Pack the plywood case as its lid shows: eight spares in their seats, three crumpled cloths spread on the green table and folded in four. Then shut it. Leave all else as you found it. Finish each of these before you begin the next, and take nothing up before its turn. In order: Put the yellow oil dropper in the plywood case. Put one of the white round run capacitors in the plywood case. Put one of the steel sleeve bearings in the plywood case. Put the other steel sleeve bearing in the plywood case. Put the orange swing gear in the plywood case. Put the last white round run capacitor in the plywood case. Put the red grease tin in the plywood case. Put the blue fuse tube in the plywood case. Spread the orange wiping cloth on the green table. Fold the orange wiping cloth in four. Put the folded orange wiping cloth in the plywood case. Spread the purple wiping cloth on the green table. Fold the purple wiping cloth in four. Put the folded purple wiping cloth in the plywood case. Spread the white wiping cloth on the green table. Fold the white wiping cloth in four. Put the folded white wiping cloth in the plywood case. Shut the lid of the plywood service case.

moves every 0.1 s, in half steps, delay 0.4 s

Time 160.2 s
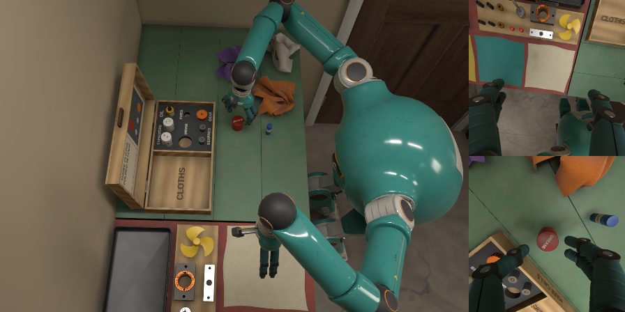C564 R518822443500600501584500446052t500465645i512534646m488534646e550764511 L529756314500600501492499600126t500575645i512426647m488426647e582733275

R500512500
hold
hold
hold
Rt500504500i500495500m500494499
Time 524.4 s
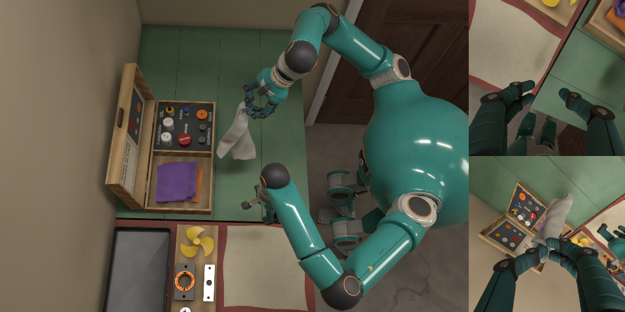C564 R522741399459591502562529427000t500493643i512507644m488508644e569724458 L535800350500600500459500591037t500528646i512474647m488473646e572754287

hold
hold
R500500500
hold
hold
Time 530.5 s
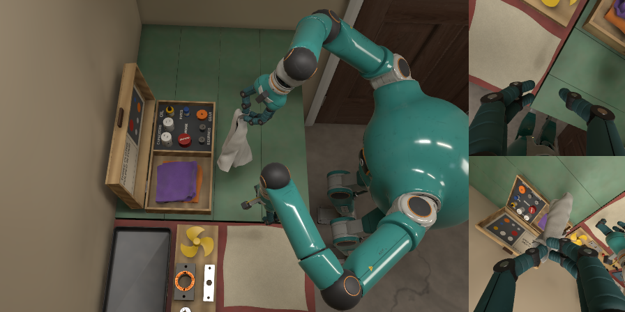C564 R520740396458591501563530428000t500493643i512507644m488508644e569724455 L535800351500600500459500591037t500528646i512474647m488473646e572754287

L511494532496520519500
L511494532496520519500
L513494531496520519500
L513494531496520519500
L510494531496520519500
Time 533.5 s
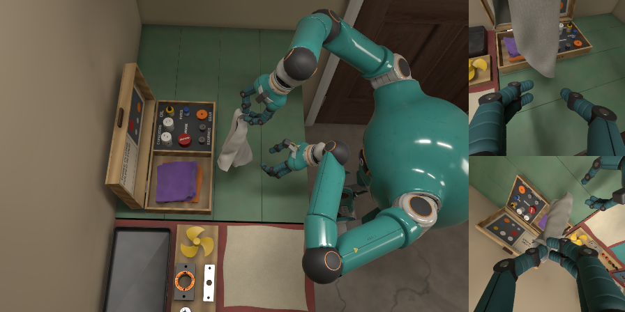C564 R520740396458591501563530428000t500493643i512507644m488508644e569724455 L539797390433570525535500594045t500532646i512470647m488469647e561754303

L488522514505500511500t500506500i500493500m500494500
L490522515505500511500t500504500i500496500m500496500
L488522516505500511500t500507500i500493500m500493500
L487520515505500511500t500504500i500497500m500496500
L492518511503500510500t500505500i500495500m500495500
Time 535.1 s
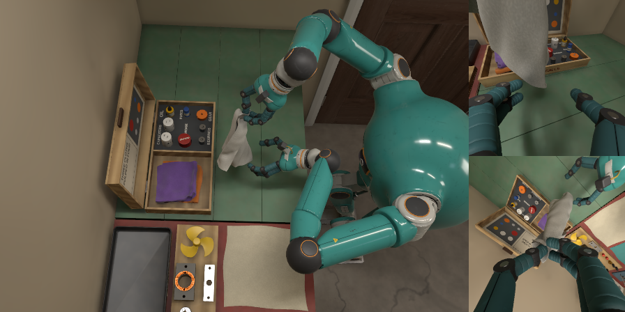C564 R520740396458591501563530428000t500493643i512507644m488508644e569724455 L531809398420551530536500593075t500546646i512454647m488454647e555768310

L475512504503500507500t500496500i500503500m500503500e500508497
L477510506t500499500i500501500m500501500
L481506506500500503500t500495500i500504500m500505500
L487506505500500503500t500501500i500500499m500500501
L493504503t500501500i500499500m500499500
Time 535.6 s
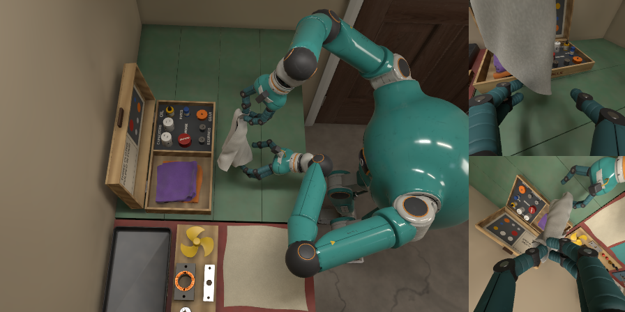C564 R520740396458591501563530428000t500493643i512507644m488508644e569724455 L525813398417546531535500594074t500546646i512455647m488455647e555772309

Li500499500m500498500
hold
hold
Lt500492500i500508500m500508500
Lt500488500i500512500m500512500
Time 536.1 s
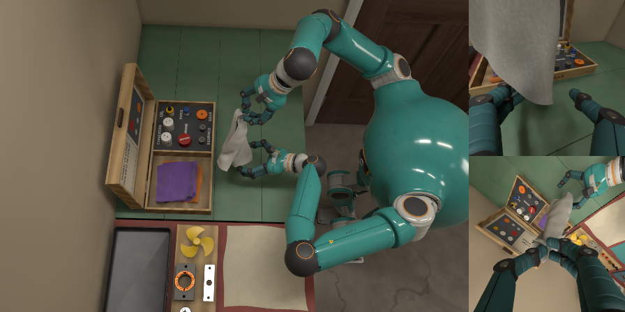C564 R520740396458591501563530428000t500493643i512507644m488508644e569724455 L522814399416544532536500593072t500545646i512456647m488456647e555773309

Lt500488500i500512500m500512500
Lt500488500i500512500m500512500
Lt500495500i500504500m500504500
Lt500490498i500507499m500508499
Lt500496500i500503500m500504500
Lt500496500i500505500m500505500
Lt500496499m500504499
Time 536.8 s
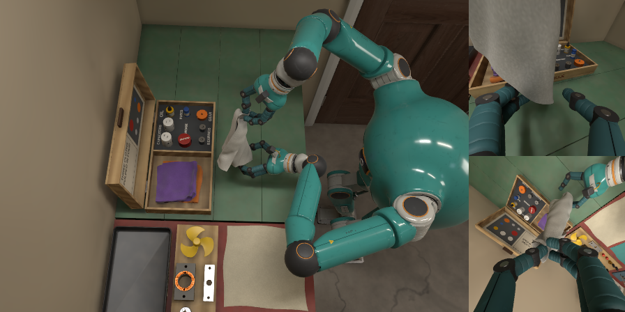C564 R520740396458591501563530428000t500493643i512507644m488508644e569724455 L522814399416544532535500593043t500530646i512470647m488470647e555773309

Lt500483494i500513496m500513496
Lt500495500i500505500m500505500
Lt500499502i500503501
Lt500502503i500501502m500501502
Lt500498501i500503501m500503501
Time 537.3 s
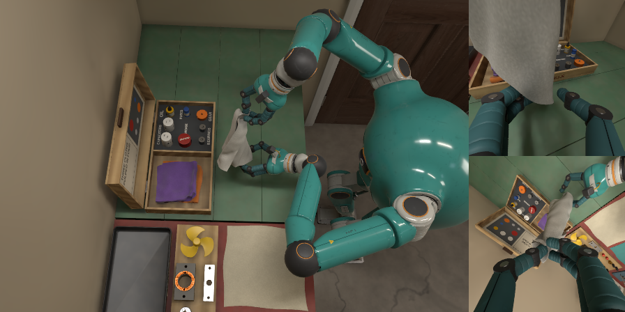C564 R520740396458591501563530428000t500493643i512507644m488508644e569724455 L522814399416544532535500594029t500523645i512476646m488477646e555773309

Lt500496500i500505500m500504500
Lt500495500i500505500m500505500
Lt500495500i500505500m500505500
Lt500495500i500505500m500505500
Lt500495500i500505500m500505500
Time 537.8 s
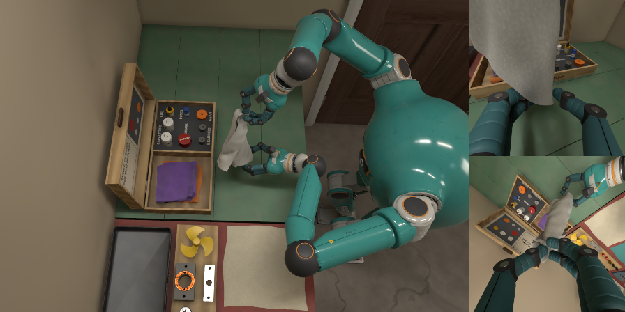C564 R520740396458591501563530428000t500493643i512507644m488508644e569724455 L522814399416544532535500594016t500516645i512483647m488483647e555773309

Lt500495500i500505500m500505500
Lt500495500i500505500m500505500
Lt500495500i500506500m500505500
Lt500495500i500506500m500506500
Li500507499m500506499
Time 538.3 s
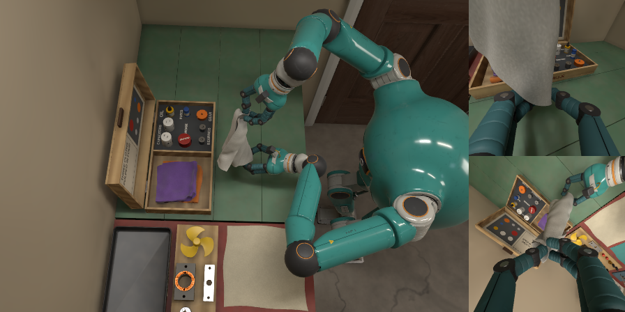C564 R520740396458591501563530428000t500493643i512507644m488508644e569724455 L522814399416544532535500594002t500509645i512490647m488490647e555773309

Lt500496498i500504498m500503498
Lt500483491i500515493m500513494
Lt500471482i500524487m500522488
Lt500466475i500529482m500528483
Lt500467476m500526484
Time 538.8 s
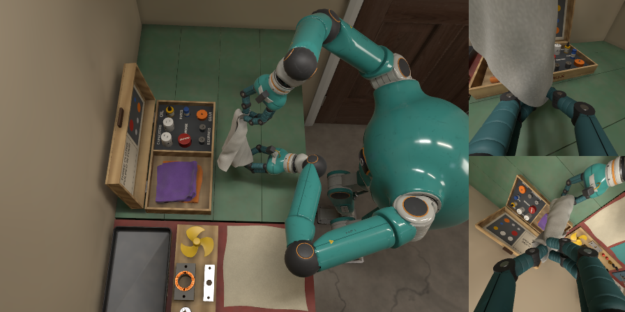C564 R520740396458591501563530428000t500493643i512507644m488508644e569724455 L522814399416544532535500594000t500507647i512494648m488494648e555773309

Li500528483
Lt500469478
Lt500470478
hold
hold
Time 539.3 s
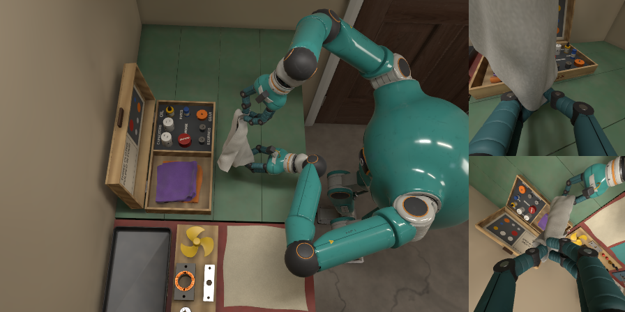C564 R520740396458591501563530428000t500493643i512507644m488508644e569724455 L522814399416544532535500594000t500502644i512495647m488499646e555773309

hold
Lm500523485
hold
hold
hold
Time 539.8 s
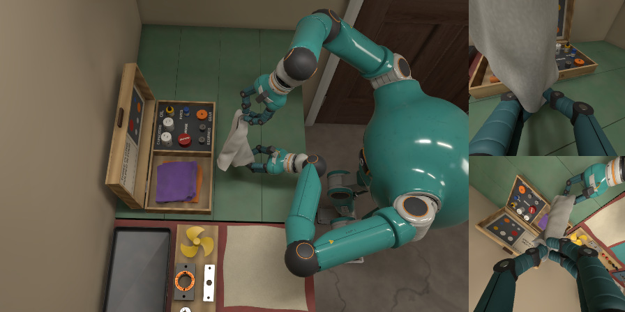C564 R520740396458591501563530428000t500493643i512507644m488508644e569724455 L522814399416544532535500593000t500502644i512495647m488499646e555773309

hold
hold
hold
hold
R505502511 L502496490495504497500
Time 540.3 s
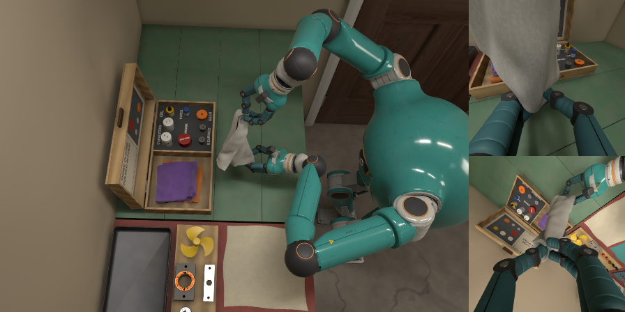C564 R520740396458591501563530428000t500493643i512507644m488508644e569724455 L522814399416544532535500594000t500502644i512495647m488499646e555773309

R510506524501498498500 L506490477489508495500
R515508538500498497500 L510484465482512495500
R518510544 L512484459479516492500
R519510545500500497500 L511482456477516491500
R521512544499500494500 L512480455477516491500
R519514543499500494500e507506546 L513478458475516490500
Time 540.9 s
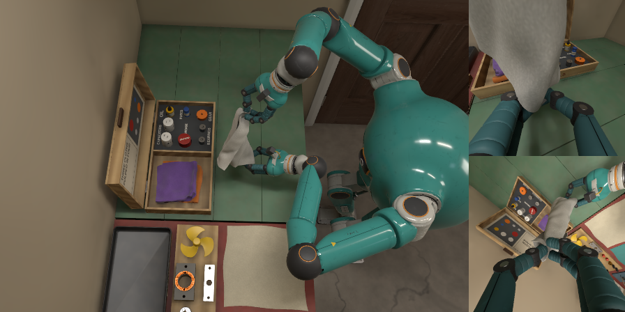C564 R522741399459591501563530429000t500493643i512507644m488508644e569725461 L523813395418548532539504592000t500502644i512495647m488499646e558768304

R517516541501500496500e509506546 L513478460475516490500e541450463
R518516540501500496500 L514476463477516491500e540454467
R518518537501500496500 L514476463477516491500e539460469
R517520534501500496500 L513474465477516491500
R516522533501500496500 L513472468475516490500
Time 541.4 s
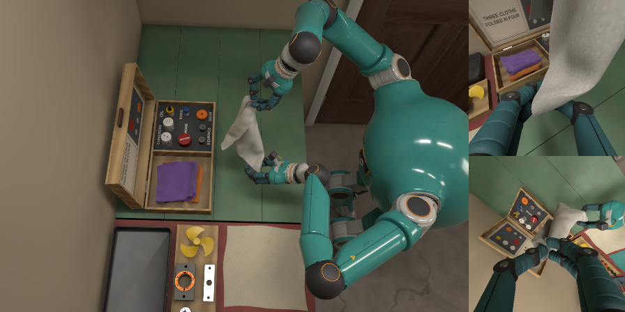C564 R527744411461592500564527428000t500493643i512507644m488508644e570727474 L526808384428561532553519582000t500501644i512495647m488499645e568756291

R517524532499500494500 L515470469474516492500
R518526530499500494500 L514468470476518493500
R518528527501500496500 L514466473477516491500
R517530524501498496500 L513464475475516490500
R517532524501498496500 L513462478475516490500
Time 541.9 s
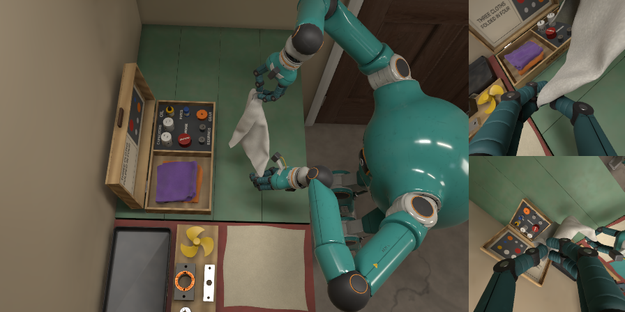C564 R532750421465593501565525428000t500493643i512507644m488508644e572730484 L531801375438573528567530568000t500501644i512495647m488499645e577747285

R516532523501500496500 L514462480477516491500
R516534519499500494500 L514460483477516491500m500523486
R517536517499500494500 L515460486475516490500
R517538514501500496500e510512524 L515458489474516492500
R516536512501500496500 L514458490476516493500
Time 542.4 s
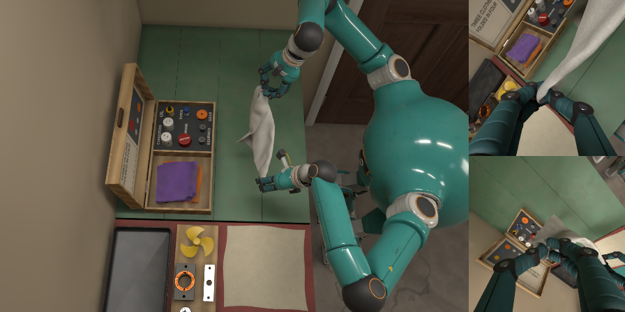C564 R536758428468595501567523429000t500493643i512507644m488508644e573735493 L535792368448583520579537550000t500501644i512495647m488499645e582741283

R518536510 L514456490477516491500
R517536507500500497500 L515458493478516489500
R513530506500500497500 L512466496481512492500
R509522504500500497500 L508474499486510495500
R506512502500500497500 L504486498
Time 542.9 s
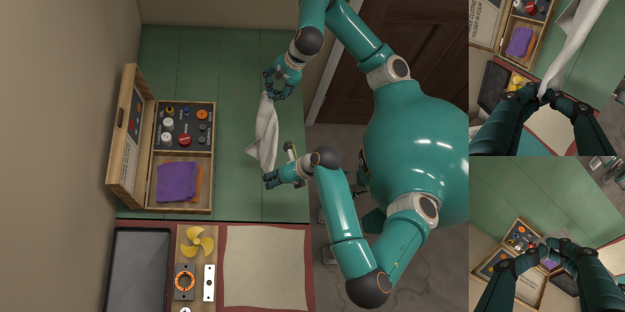C564 R541768432472596501567520429000t500493643i512507644m488508644e575739499 L539781364457590509588539529000t500501644i512495647m488499645e582736288

L501496498496502499500
hold
hold
hold
hold
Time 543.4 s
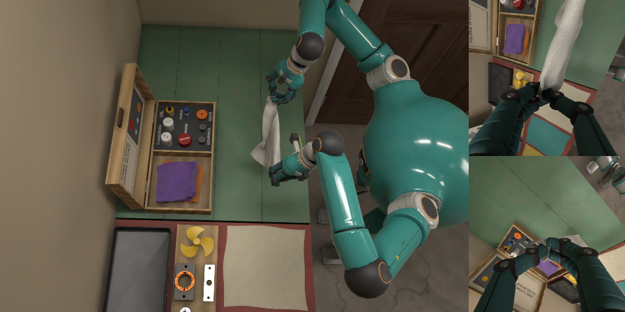C564 R544774433474597500567519429000t500493643i512507644m488508644e576741501 L542774363463593501592537516000t500501644i512495647m488499645e581732291

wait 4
R492510501 L493512500
R486522502501500498500 L486522502501500498500
R478534504500500497500 L479534502501500496500
R475540504500500497500 L476540503
R478544504501500496500 L478542504500500497500
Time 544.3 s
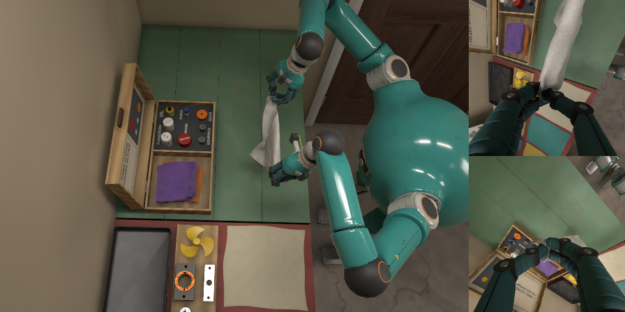C564 R544774433474597500567518429000t500493643i512507644m488508644e576741501 L541774363463593501592537516000t500501644i512495647m488499645e580733291

R483546503501500496500e495516504 L482544505499500494500
R492548501499500494500e497516505 L492548501500500493500
R503546500499500494500e497518508 L502548501500500493500
R517544500499500494500e500516510 L516542499500500490500
R527538500500500493500 L527538500500500490500
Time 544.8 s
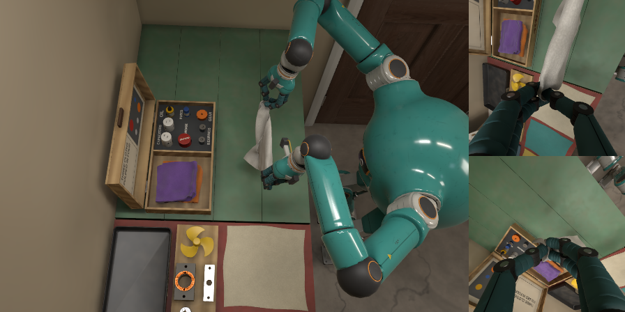C564 R538784434477597501568516429000t500493643i512507644m488508644e573746502 L536784364465594501593534516000t500501644i512495647m488499645e576737292

R534532500500500493500 L536532498500500490500
R540528499500500493500 L540528499500500490500
R540528499499500492500 L540528499501502488500
R537530499500500490500 L537530499501502488500
R534532500499500492500 L534532500500500490500
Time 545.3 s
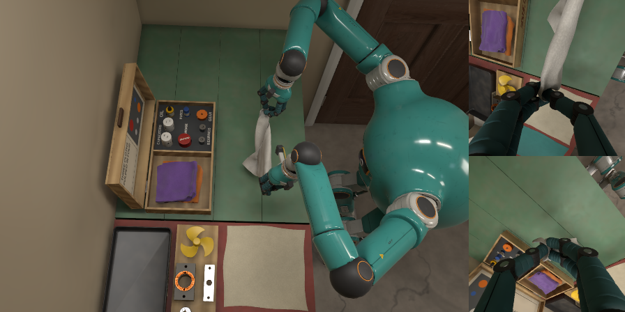C564 R542795434483599500569512428000t500493643i512507644m488508644e573750504 L539795364473596500595526516000t500501644i512495647m488499645e575741292

R534536500500500493500 L533534499500500490500
R532536500500500493500 L532536500500500490500
R530538499500498493500 L530538499500500490500
R528540498499500494500 L530540499500500490500
R527540500499500494500e499510504 L527540500500500490500e494510501
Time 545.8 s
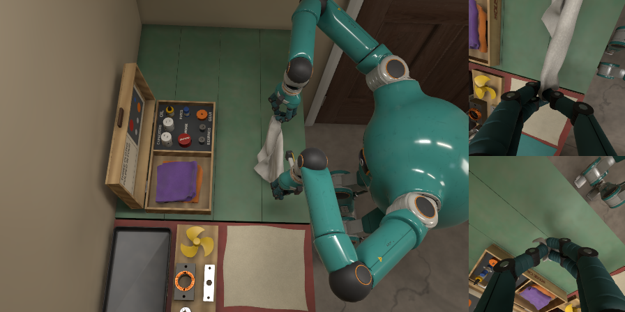C564 R552804434490599500569507428000t500493643i512507644m488508644e574753506 L550804364482598501597517516000t500501644i512495647m488499645e574743290

R524542500499500494500e499510502 L523542499499500492500e493510503
R522544501499500494500 L520544499500500493500
R520546499499500494500 L519546501500500493500
R518544498501500496500 L519544501500500493500
R514536500501500496500 L514534500
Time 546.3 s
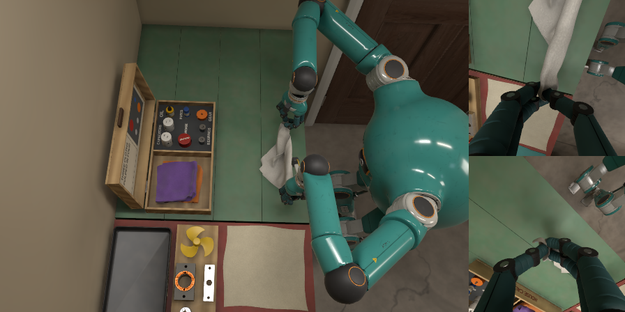C564 R560814434495600500570503428000t500493643i512507644m488508644e574757507 L558814363491600500598509516000t500501644i512495647m488499645e572747290

R512526501 L510524500501500498500
L506514499
R503504500
hold
hold
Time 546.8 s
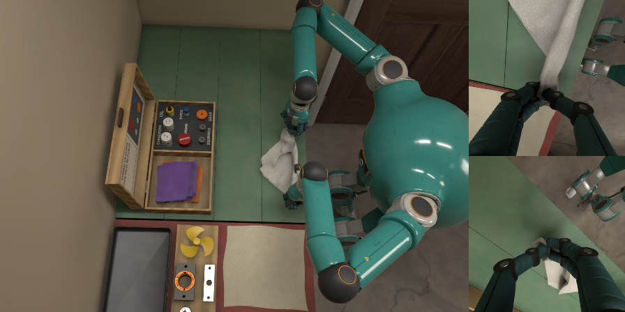C564 R565825434500600500570500428000t500493643i512507644m488508644e572762508 L562825364496600500599504516000t500501644i512495647m488499645e570752291

hold
R497502500t500524485i500481490m500481490
Rt500522487i500483492m500482492
R496504502t500515492i500488495m500487495
R496506502t500501499i500500499m500499500
R496506502t500491503i500509502m500507502
R496506502t500490503i500509502m500508502
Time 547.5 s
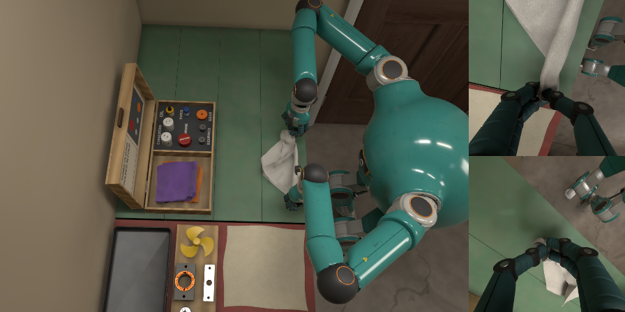C564 R565826434500600500570500428000t500493643i512507644m488508644e572762508 L563826363496600500599504516000t500501644i512495647m488499645e570752291

R496506502t500485502i500513502m500512501
R496506502t500494501i500505501m500505501
R496506502t500493500i500508500m500508500
R496504502t500497500i500504500m500504500
R496504502t500495500i500506500m500506500
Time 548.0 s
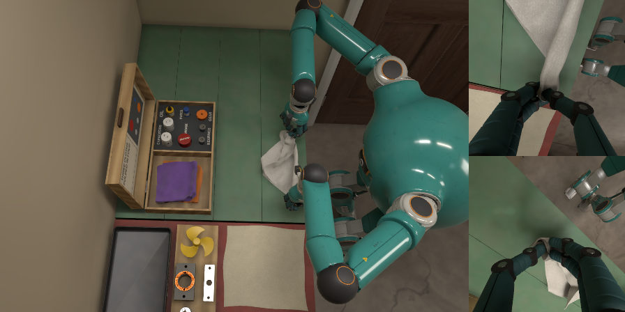C564 R564828434500600500570500428012t500485645i512514646m488514646e572763508 L563826363496600500599504516000t500501644i512495647m488499645e570752291

hold
hold
hold
hold
hold
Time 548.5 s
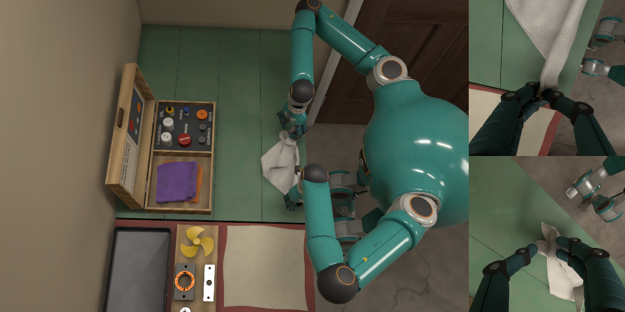C564 R563829435500600500570500428030t500476646i512524647m488523647e572764508 L563826363496600500599504516000t500501644i512495647m488499645e570752291

R498482503500502500500t500498500i500501500m500501500
R497462505500508500500t500497500i500503500m500503500
R492446501500514500500t500497500
R486442495500518500500e503466495
R477454474500524500500
R467472453500530500500
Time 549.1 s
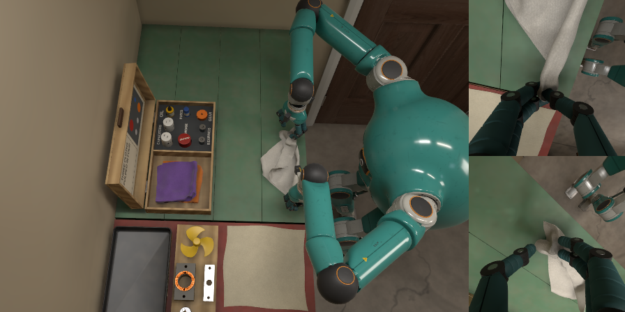C564 R562825435500600500568500427036t500473646i512526647m488526647e573762509 L563826363496600500599504516000t500501644i512495647m488499645e570752291

R464484440501532498500
R462488436500532500500 L500500500
R463490435500532500500
R465490439499530502500
R471492450499526502500e479490451
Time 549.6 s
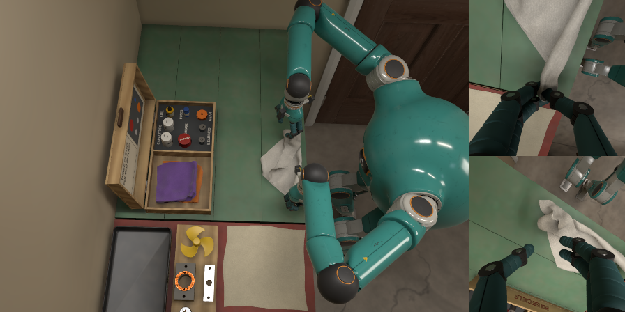C564 R556815427500600500549500413040t500471646i512528647m488528647e568757500 L563826363496600500599504516000t500501644i512495647m488499645e570752291

R478494465499518502500e486490464
R488496482
R496498495498502499500
hold
R500500500500500500500
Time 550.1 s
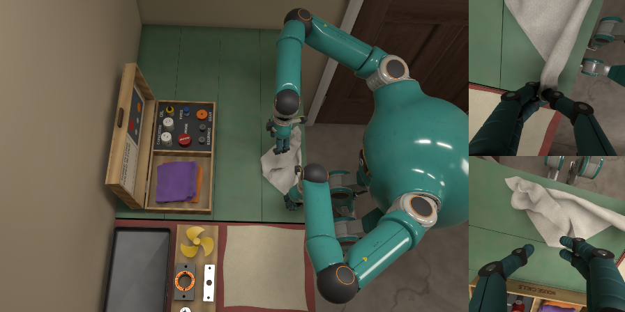C564 R547812412500600501526501403040t500471646i512528647m488528647e560755486 L563826363496600500599504516000t500501644i512495647m488499645e570752291

L500500500500502497500
R500504493500496500500 L500500500500506497500
R502508484500494500500 L500500500498512499500
R504512476500490500500 L500500500500518497500
R504516471500488500500 L500502500500524497500
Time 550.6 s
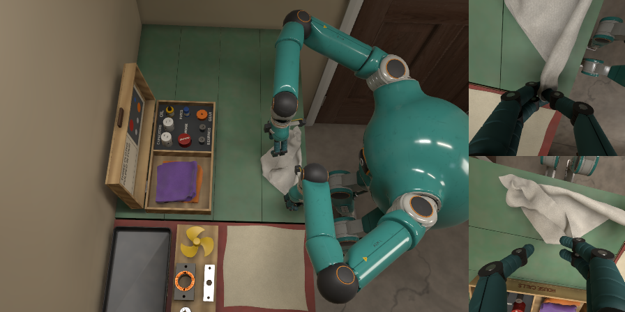C564 R547812412500600500525500403040t500471646i512528647m488528647e560755485 L563826363496600500599503516000t500501644i512495647m488499645e570752291

R502516470500486500500 L500502500500524497500
R502516472499486502500t500501500i500499500m500499500 L500500500500524497500
R503516475499488502500 L498500499500526497500e502496501
R504516476500488500500 L498500499500526497500
R504516476500490500500 L500500500500524500500
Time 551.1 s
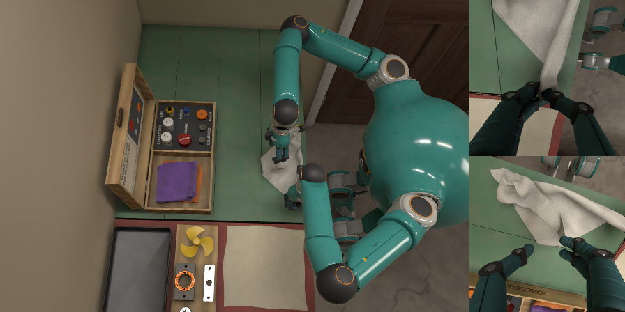C564 R548815405500600500534500406040t500471646i512528647m488528647e557757479 L563826363499600500600501499000t500501644i512495647m488499645e569753291

R503516478498492499500 L501500498500524500500
R503518482498492499500 L501500498500526500500
R503518485498492499500 L500500500500524500500
R504514488e497504493 L500500500500520500500
R501510491499496502500e499498494 L500500500500514500500
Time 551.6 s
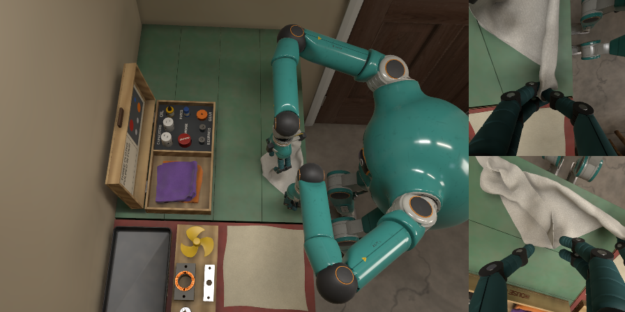C564 R548820399500600500543500410038t500472646i512527647m488527647e555760473 L563826363500600500597500476000t500501644i512495647m488499645e570753291

L500500500500508500500
hold
R500500500
hold
Rt500501500i500499500m500499500
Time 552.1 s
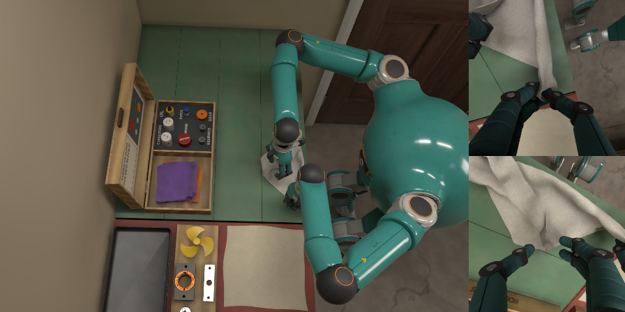C564 R549823396500600499547499412038t500472646i512527647m488527647e554761471 L563826363500600500592500461000t500501644i512495647m488499645e570753290

R499504502
R499510502498502499500
R498514503498504499500t500505499i500497499m500497499
R498516503500504500500t500501500i500499500m500499500
R496518502500504500500t500505498i500496499m500496499
R496518502500506500500t500502500i500497500m500497500
R496518502500506500500t500505499i500497499m500497499
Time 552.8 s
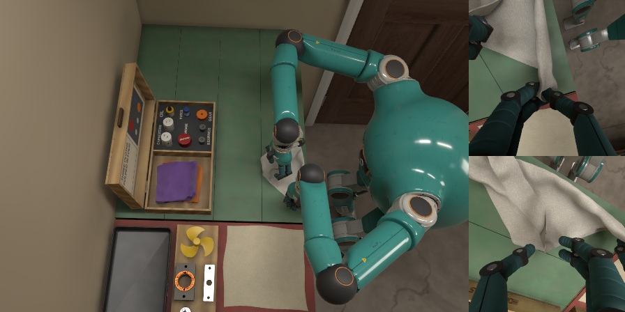C564 R549824396500600498547498411036t500473646i512526647m488526647e554763472 L563826363500600500592500461000t500501644i512495647m488499645e570753290

R498516503500504500500t500510497i500493498m500493498
R498514503t500501500i500499500m500499500
R499510502500502500500t500506498i500495499m500495499
Rt500494502i500502501m500502501
Ri500502501m500502501
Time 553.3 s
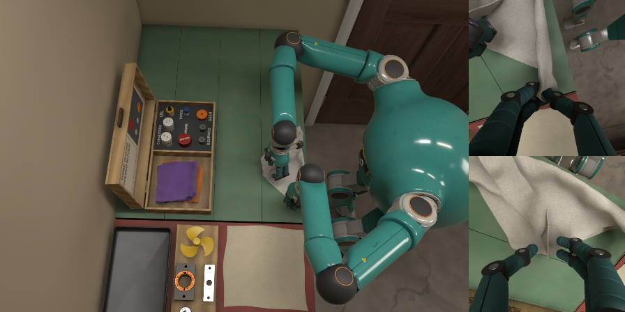C564 R548829397501600498542498409026t500479645i512522646m488522646e554765472 L563826363500600500592500461000t500501644i512495647m488499645e570753290

hold
Rt500498501
Rt500503500i500497500m500497500
Rt500504500i500496500m500496500
Rt500505500
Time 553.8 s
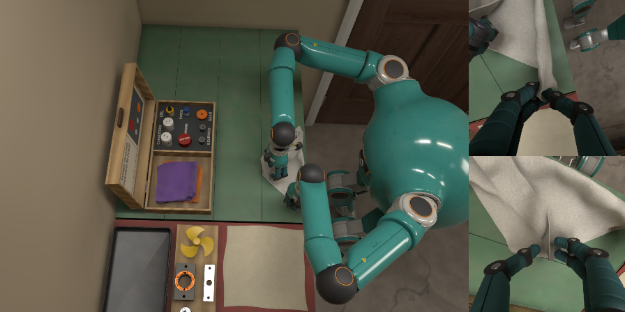C564 R548830397501600498541498409025t500479645i512521646m488520646e554766472 L563826363500600500592500461000t500501644i512495647m488499645e570753290

Rt500504500i500496500m500496500
Rt500504500i500496500m500496500
Rt500504500i500496500m500496500
Rt500504500i500496500m500496500
Rt500504500i500496500m500496500
Rt500504500i500496500m500496500
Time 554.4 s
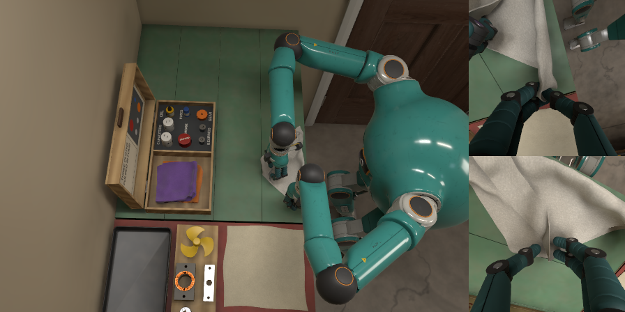C564 R548830397501600498541498409016t500483645i512517646m488516646e554766472 L563826363500600500592500461000t500501644i512495647m488499645e570753290

Rt500504500i500496500m500496500
Rt500504500i500496500m500496500
Rt500504500i500496500m500496500
Rt500504500i500496500m500496500
Rt500505500i500495500m500495500
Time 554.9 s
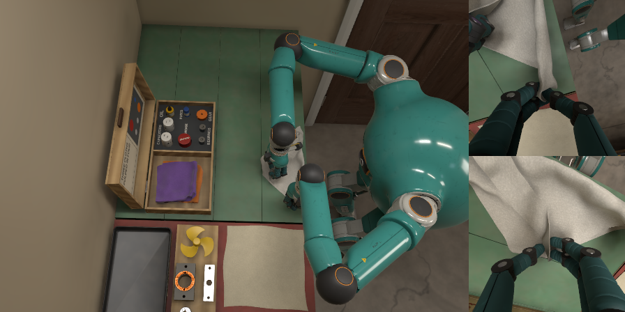C564 R548830397501600498541498409005t500489645i512511646m488511646e554766472 L563826363500600500592500461000t500501644i512495647m488499645e570753290

Rt500506500i500494500m500494500
Rt500502499i500493499m500493499
Ri500492499m500492499
Rt500517492i500486494m500487494
Rt500530483i500478488m500479488
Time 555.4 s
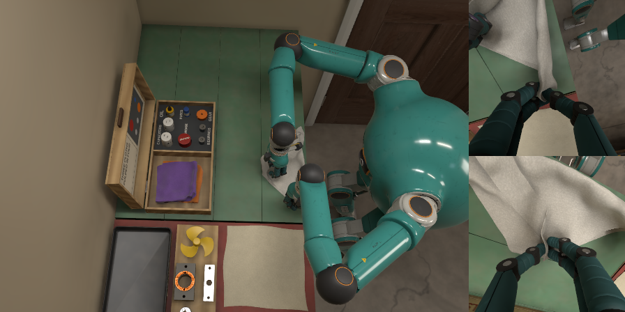C564 R548830397501600498541498409000t500492647i512508648m488508648e554766472 L563826363500600500592500461000t500501644i512495647m488499645e570753290

Rt500539474i500472482m500472482
hold
Rm500476485
Rt500533476
hold
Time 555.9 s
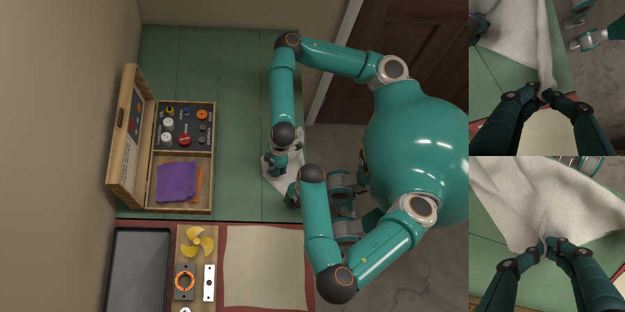C564 R548830397501600498541498409000t500494646i512506648m488502646e554766472 L563826363500600500592500461000t500501644i512495647m488499645e570753290

hold
hold
hold
hold
hold
hold
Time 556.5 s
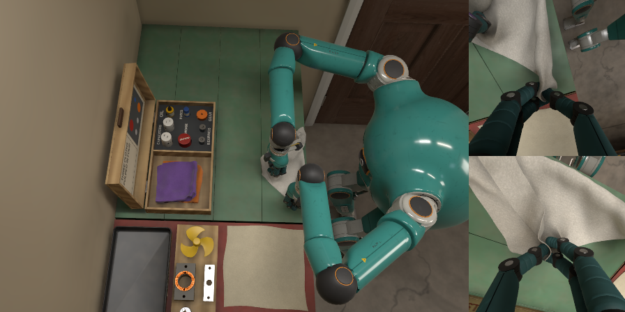C564 R548830397501600498541498409000t500495645i512506648m488497644e554766472 L563826363500600500592500461000t500501644i512495647m488499645e570753290

Rm500481488
R500500500
hold
hold
R502484504500504500500m500481488 L498486503
R503464507500506500500 L495468507
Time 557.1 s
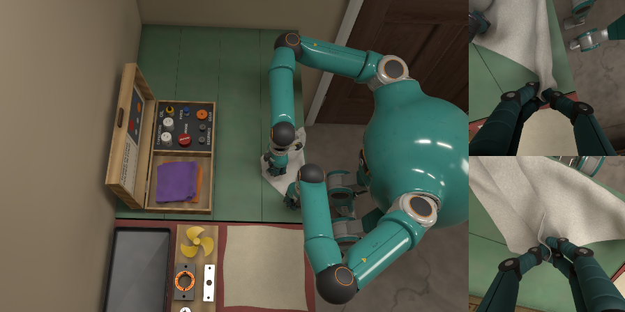C564 R548830397501600498541498409000t500495645i512506648m488497644e554766472 L563826363500600500592500461000t500501644i512495647m488499645e570753290

R505446511502506501500 L494454508
R507438515503508500500e510458510 L493446510
R507434517503510500500 L492440511
R509434519502510501500 L494438513
R513438524500512500500 L497442515498500499500
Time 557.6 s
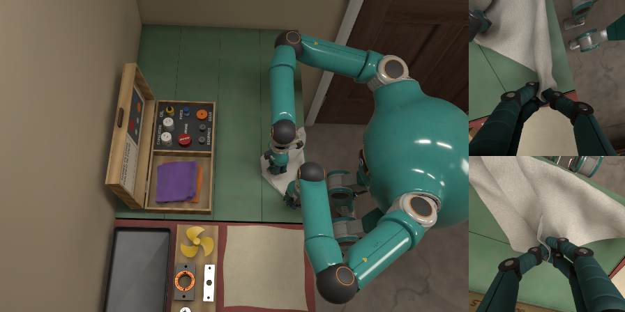C564 R548826398500600498539498408000t500495645i512506648m488497644e555763474 L562822364500600500592500461000t500501644i512495647m488499645e570751291

R515438528500516500500 L500446514498498499500e504470515
R519440533500518500500 L502450514500496500500
R521442532501518498500e524462529 L504448515500496500500
R521444532501516498500 L504448515500496500500
R520444534500516500500 L504450515500496500500
